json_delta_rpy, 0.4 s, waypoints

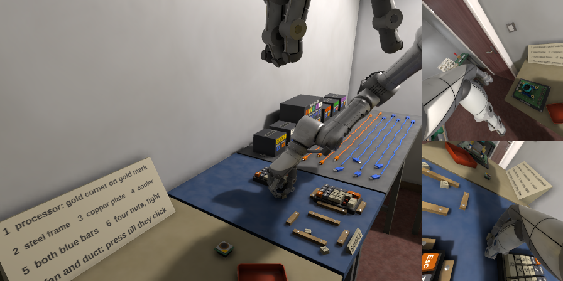R 401 -454 6, 0 0 -100, 99 13 0, 3, tips 17 37 123, 18 65 124, 6 47 78, -10 43 69. L 673 47 521, 0 0 -100, -100 0 0, 104, tips 9 10 133, 25 -112 135, 6 -113 135, -11 -113 131. Base. Camera 874 288 542, -28 -89 -36, -95 32 -4

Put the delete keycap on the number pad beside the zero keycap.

{"right": {"position": {"x": -10.5, "y": 7.8, "z": 28.3}, "rotation": {"roll": 0.1, "pitch": 0.0, "yaw": 5.0}, "grip": 0.00, "thumb": {"thumb_x": 0.0, "thumb_y": 3.8, "thumb_z": -1.1}, "index": {"index_x": 0.1, "index_y": -3.6, "index_z": -1.8}, "middle": {"middle_x": 0.0, "middle_y": 0.1, "middle_z": -4.5}, "ring": {"ring_x": 0.0, "ring_y": 0.0, "ring_z": -2.9}}, "left": {"position": {"x": 0.0, "y": 0.1, "z": 0.0}, "rotation": {"roll": -0.1, "pitch": -0.1, "yaw": 0.0}}, "base": {"forward": 0.0, "left": -0.1, "turn_left": 0.0}}
